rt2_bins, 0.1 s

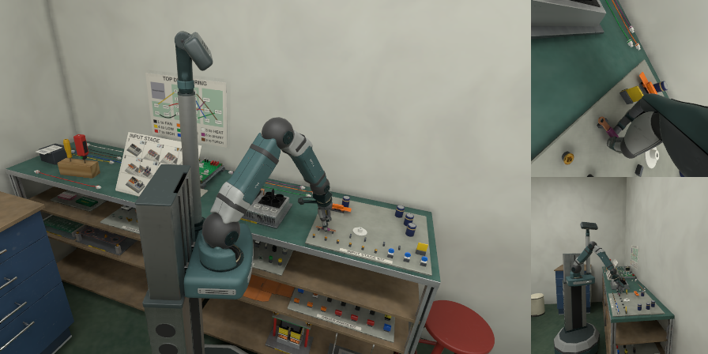R 458 350 30, 17 -31 -94, 33 91 -25, 0, tips 15 35 124, 16 57 126, 7 44 71. Base. Camera 180 -843 867, 1 89 -45, 100 1 4

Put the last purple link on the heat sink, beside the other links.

0 128 128 128 128 128 128 255 128 128 128 128 128 128 128 128 127 128 128 128
